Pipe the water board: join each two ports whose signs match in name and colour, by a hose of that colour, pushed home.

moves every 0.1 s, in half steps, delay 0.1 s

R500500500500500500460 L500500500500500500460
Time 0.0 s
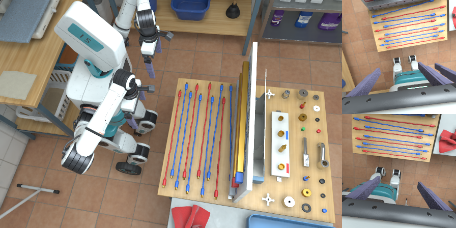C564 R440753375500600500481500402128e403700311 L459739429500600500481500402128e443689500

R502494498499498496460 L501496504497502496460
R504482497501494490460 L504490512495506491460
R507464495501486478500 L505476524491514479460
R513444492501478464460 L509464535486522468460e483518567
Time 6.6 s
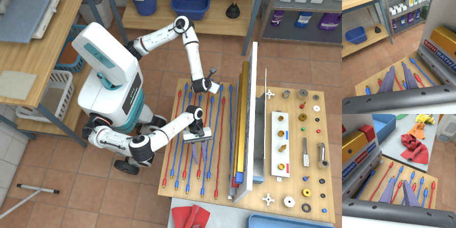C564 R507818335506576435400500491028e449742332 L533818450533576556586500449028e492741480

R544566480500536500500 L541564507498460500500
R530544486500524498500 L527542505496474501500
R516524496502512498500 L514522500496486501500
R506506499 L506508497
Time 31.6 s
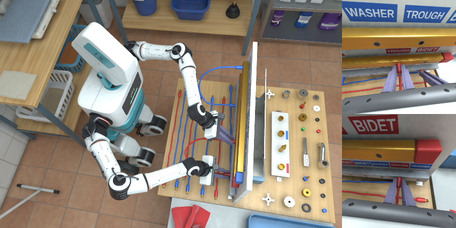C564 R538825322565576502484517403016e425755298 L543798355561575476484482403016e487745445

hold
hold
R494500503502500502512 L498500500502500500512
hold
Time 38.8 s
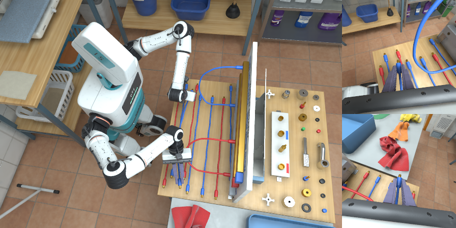C564 R481812311506578438401500490015e423737305 L498827438531583547591488461015e490736472

R557422503500450500500 L522502406472544484500e495494493
R560428510500450498500 L527500398472546484500e499500492
R563432516500450498500 L534498391474546483500
R561436522498450500500 L540494386474546483500
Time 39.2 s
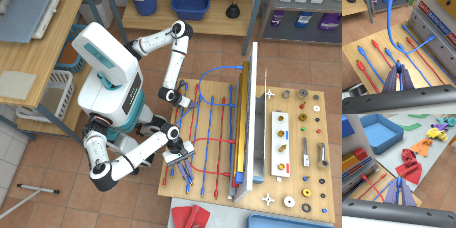C564 R494794311530578445412500453015e415733303 L502827418553583515570467436015e489734469

R562442526498450500500 L547490385473546481500
R562444528500450498500e492496499 L551486384473546481500
R560448530500450498500e496498501 L556484386473546481500
R558450531500450498500e504502499 L558482388473546481500
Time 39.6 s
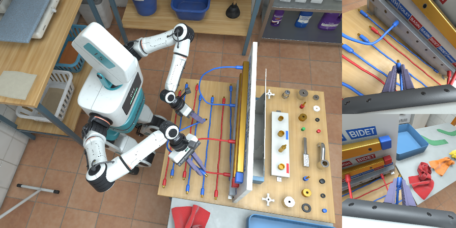C564 R507780317548578460436500423015e412732302 L512825392563575478538446425016e490738468

R556456531500450500500 L560484391473546481500
R554464527500452500500 L559488395475546481500
R553482519500460498500 L557500410478538485500e519554506
R550496510500470498500 L553512427482528488500e518560496
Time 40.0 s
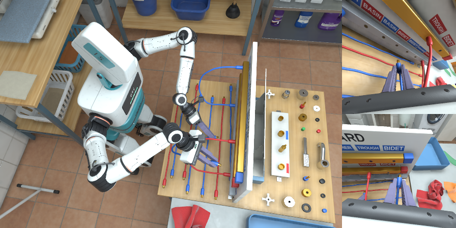C564 R520770323560578481469500405015e415733302 L525822367558558443503429430016e495747471

R539508503500482498500 L540518450491516493500e515560494
R528516500 L529518474496506499500e510546499
R514512498 L517510490e506530497
Le502512500
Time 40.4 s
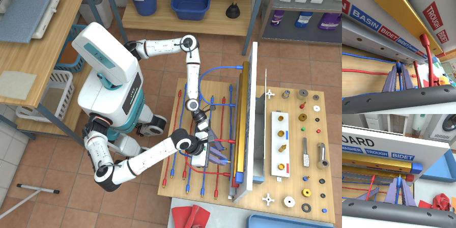C564 R529772325563577490484500401015e419736303 L533825355552550431490423436016e498759469

L502500502
R500500500
hold
R500500500
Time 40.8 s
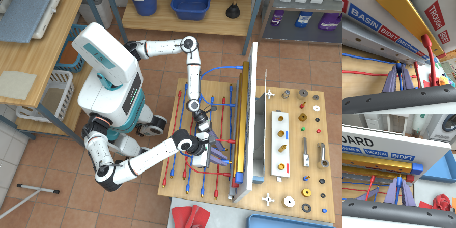C564 R530772324563577490484500401015e420736303 L534826355552550431490423437016e498760469

L502500500
R506500499 L510500499500500498500
R514498498 L516500498
R518498498498500500500 L518500498
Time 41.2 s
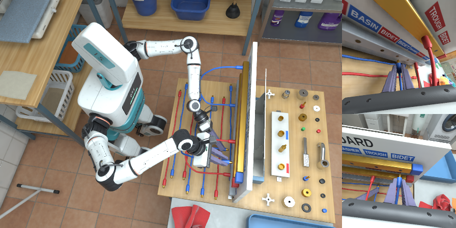C564 R531772324563577490483500401015e420736303 L535825355553550431489423437016e498760469

R516500498 L518500498500498498500
R510500499 L512498498
hold
R500498500
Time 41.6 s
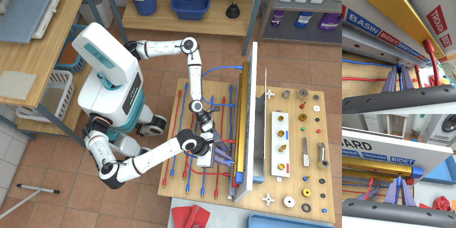C564 R534772324563577489483499401015e423736305 L538825354554549431489423437016e498761469

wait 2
L502502502
R502498500
R508498499 L508500501
R512500498 L514500498
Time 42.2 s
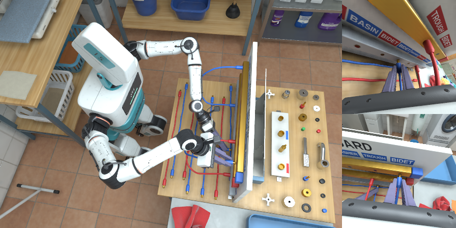C564 R534772324563577489483499401015e423736305 L539825354554549431489423437016e498761469

R516500496500500498500 L518500500
R517500494499500496500 L520498501500498498500
R515500494 L520498501500496498500
hold
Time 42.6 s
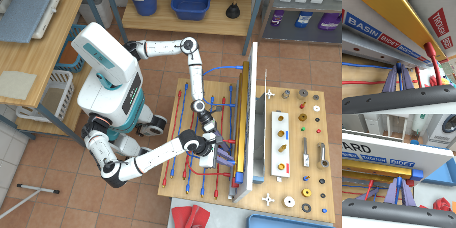C564 R536772323563577489484500401015e425737306 L541825354553549431489423437015e498761469

hold
R510498497 L521498503511496494500
L529498504523494493500
L535496507529492490500
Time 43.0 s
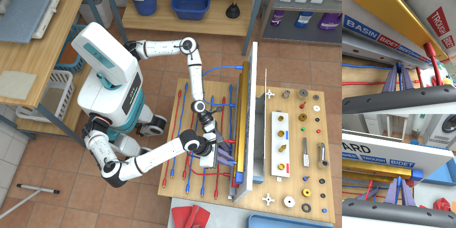C564 R536772323563577489484499401015e425737306 L541825354554553434488427432015e497759467

R512498496497500496500 L539496509527492488500e482466456
R517498494490500497500 L543494508511492491500
R523498491477500497500 L541494509491492495500
R529498490469500496500 L540494511475492497500
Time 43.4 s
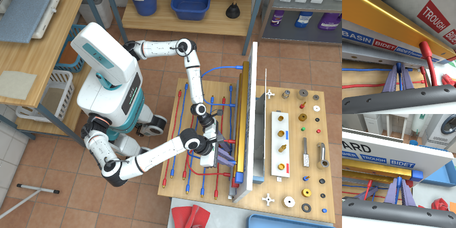C564 R536772323562577486484494401015e426736307 L542825354555560442487437423015e494751458

R535498489469500494500 L542494511471492498500
R533496488487500492500 L542494511487492496500
R533496488507500489500 L542494511507492493500
R532496486521500487500 L541494509513490492500
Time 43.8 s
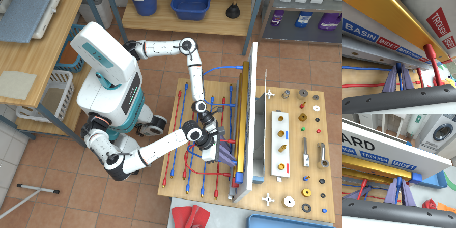C564 R538772323562575475484481403015e429734312 L542825354554553435488428432015e497759465

R535496487524500487500 L544494510
R537496487511500489500 L544494510493492493500
R534496485493500491500 L541494509483492496500
R534496485485500492500 L531496506484494498500
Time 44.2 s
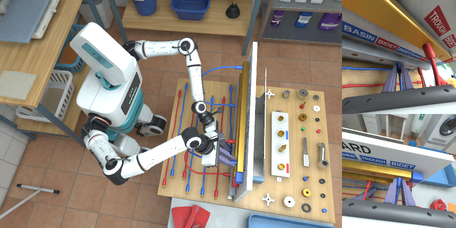C564 R538772323562577485484493402016e428736309 L542825354554553435488428431015e496757464

R535496487489500491500 L521498505488496498500
R535496487502500488500 L510500503494496499500e503512508
R535496487513500488500 L500500500498498500500e500498500
R525498491515500490500 L498502500e500498500
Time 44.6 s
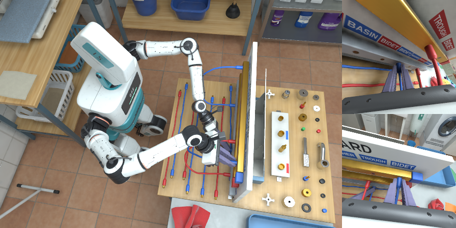C564 R538772323562577484484492402016e428736309 L542825354554549432489424436015e498762468

R515498494511500491500
R506498497505500495500 L498502500
R496500501502500498500
R494500503
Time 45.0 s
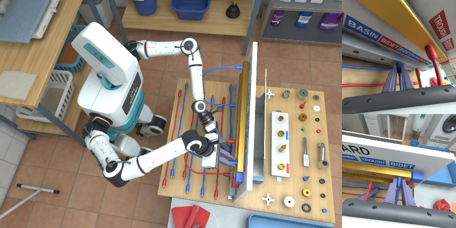C564 R538772323563577489484499401016e427737307 L542825354554549432489424436015e498762468

hold
R494500503500500502500
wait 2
R494500501500500502512 L498502500500502502513
hold
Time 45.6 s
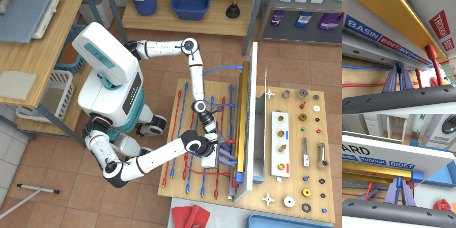C564 R538772323563577489484499401016e426737306 L542825354554549432489423437015e498762468

hold
hold
R496498501
hold
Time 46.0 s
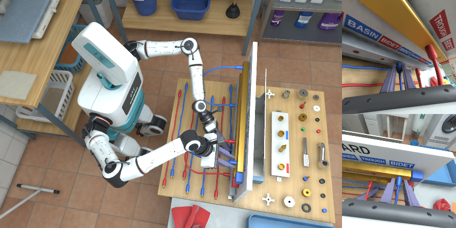C564 R537772323563577489484499401028e425737306 L542826354553549431489423437028e498762468

hold
hold
L500498500
R496496501 L497496504
R492490501e490490501 L491490509
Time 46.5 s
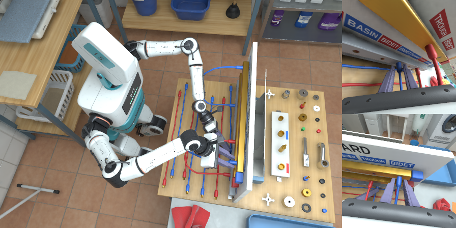C564 R537772323563577489484499401028e425737307 L542826354553549431489423437028e498762468

R482478504 L481478521
R474470505 L466464531
R476470505 L454450536
R480476503 L448440535
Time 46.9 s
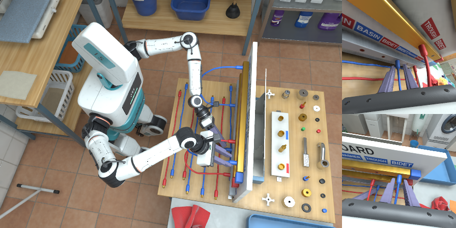C564 R533767324563577489484499401028e423735306 L536819359553549431489423437028e498758474

R484482502 L446436533e482442533
R484484502 L444434532e478440531
R484484502 L444436532e476444531
R482484500500502500500 L446438533502496502500
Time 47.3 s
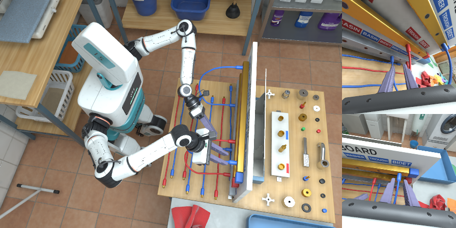C564 R529762325563577489484499401028e420733306 L524805367553549431489423437028e494746482

R471492494500510500500 L448452537507488505500
R456500486500522500500 L451472545511480509500
R437514480500534500500 L457500554518468512500
R422530476500544500500 L462522563522458515500e472448457
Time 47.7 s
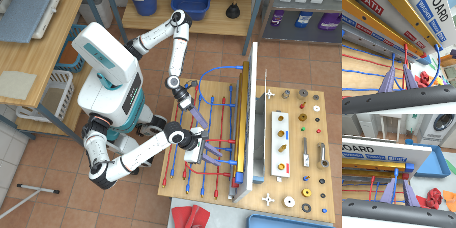C564 R521761323561577482472499404028e416731304 L513796376558555441500427432028e488734486

R418546476500548502500 L461534572524454517500e471454447
R417558481500550502500 L462540576527452519500e477466445
R420570486500550502500 L462544580527452519500e483478444
R422578490500550500500 L462546582527452519500e487486447
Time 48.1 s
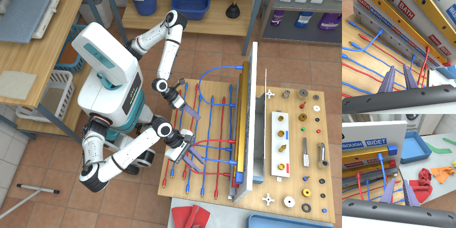C564 R502772318551577460439499421028e408730302 L504804392565572474533443425028e482725476

R423586494500552500500 L460548582527452519500
R425592500500552502500e524498511 L461550584527452519500
R430596505502550502500e534500516 L461550584526452517500
R432596507502550500500e543506517 L460548582524454517500
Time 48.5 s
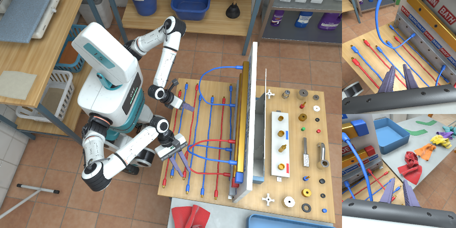C564 R485792317532576444414499450028e410730303 L495814411557581512566464434028e481724466

R433598509500550500500 L462546580524454517500
R435600513500548502500 L462546580524454517500
R435602515502548500500 L462546580524456517500
R435598513500548500500 L462546580522458517500
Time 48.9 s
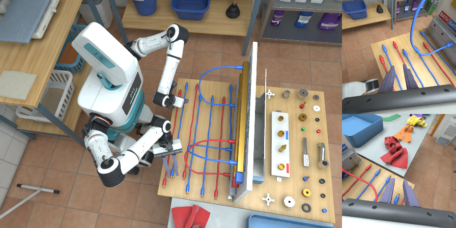C564 R470814320509576436401499485028e421733307 L487825429536582544589484457028e483729460

R445586511500542500500 L467540569520462516500
R455570508502534500500e534532510 L475532556516468514500
R472542504502522500500 L484520534509480509500
R488518504502510500500 L492510515504492503500
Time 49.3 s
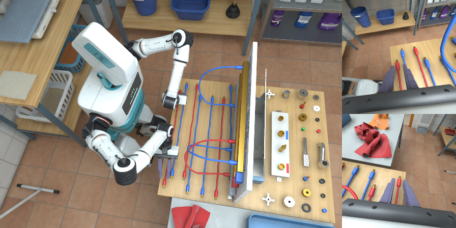C564 R459832321490576436401499514028e432741309 L480833443512577562598499482028e489737460

L497502504502498500500
L500500500
R500500500
hold
R500502498 L500502500
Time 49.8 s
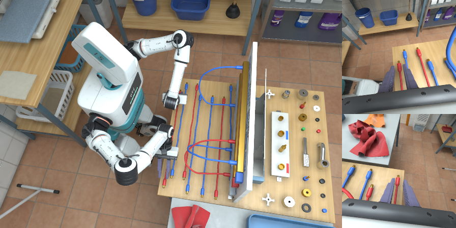C564 R458833322489576437401499517028e433743309 L480833444511576564599500484028e489738460

R499510494 L501508504
R501520490 L502518512
R502532484 L502532518
R502540482500500498500 L503540520500500502500
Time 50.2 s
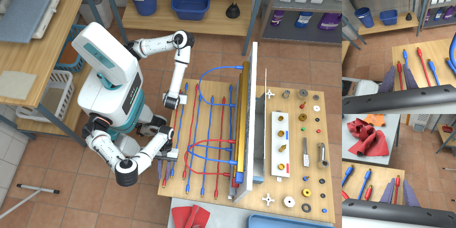C564 R458836320489576436401499517028e433744309 L480836446511577563599499483028e490739461

R500538486 L502536514
R499530492 L501528506e503510494
R499518496 L500516502
R500508498 L500508500
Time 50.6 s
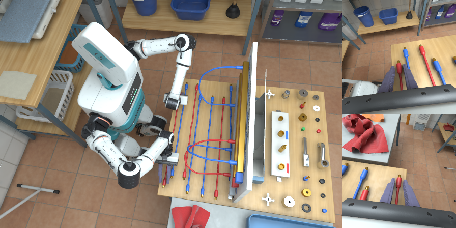C564 R458844317489576436401500517028e434749307 L480844449510576564599500483028e492744460

R500504500
hold
hold
R500498500500500500472 L500500500500500500472
hold
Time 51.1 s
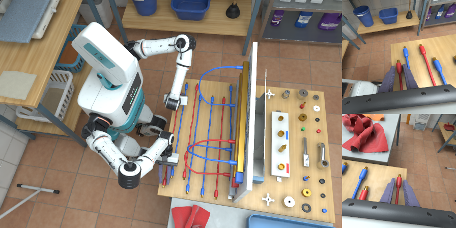C564 R458845317489576436401500517028e435749307 L480844449510576564599500483028e492744460

hold
hold
hold
hold
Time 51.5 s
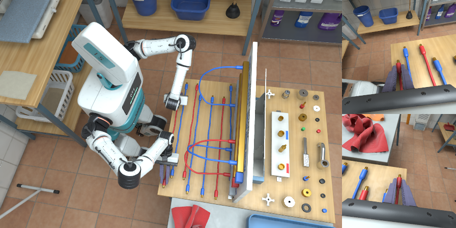C564 R458844317489576436401500517016e434749307 L480844449510576564599500483016e492744460

hold
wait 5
R500490500 L500490502
R500476500 L500476502
R500454500 L500452502
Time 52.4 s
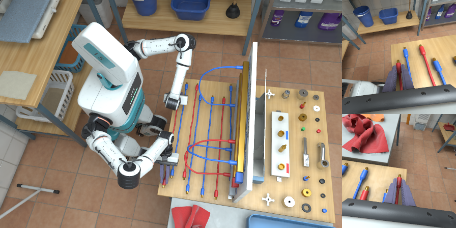C564 R458843317489577437401500517015e434749307 L480843449510577563599500483015e492743460

R502438500500498500500 L502430502498502500500
R505438507502490498500 L507410507496512501500
R509452519505480495500 L511400511492524503500
R517480538507470491500 L517396510490536503500e463438584
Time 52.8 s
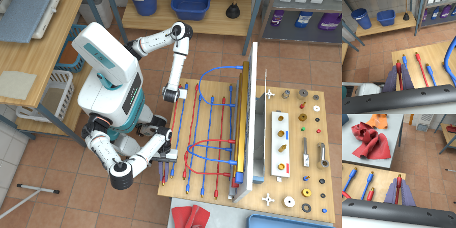C564 R459830319494578437401501511015e429742306 L481826450514579560597500477015e488734468

R527504555509462489500e501488508 L523394507488546504500e456446593
R538516574512456486500e516494516 L524396499488550504500e457462590
R546520589514454486500e525502519 L523402491490552503500e464478577
R553522600514454486500e534508526 L526412480494550501500e465480557
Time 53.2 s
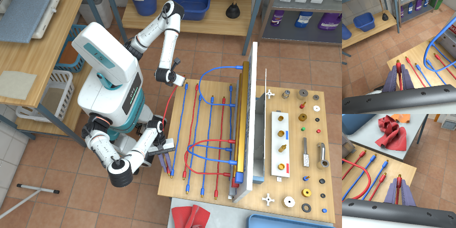C564 R466831332520581445402511481015e428739307 L486802450531585543583498444015e479723489

R562520605516456484500e536512528 L529424474498548500500e461476537
R568512606516458484500e534512526 L530434470500546500500e471482524
R574504603516460484500e529512522 L530444470502542498500e486494516
R581496598516460484500e523512519 L535454471505538495500e497500508
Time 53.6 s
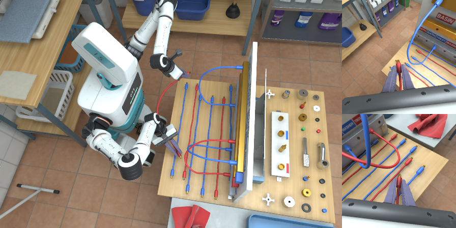C564 R480835356545583465416525452015e437742314 L492786444544585528557498418016e472718499

R585490594516462484500e518512514 L539462473507538495500e503504504
R588482589516464484500e513512510 L543470474510536497500e504506503
R592476585514464484500 L545474476510536497500
R595472578514464482500 L550480479509534495500
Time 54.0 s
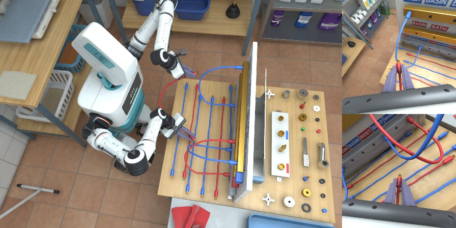C564 R499832377561579490436540434015e442744318 L501778439553582519531502405016e472719500

R596468574516464482500 L553484485511534492500
R598466570516462482500e508518501 L557490488513536492500
R599466566514462480500e510520503 L561494490513536494500
R597474560514464480500e515528506 L566502493511534494500
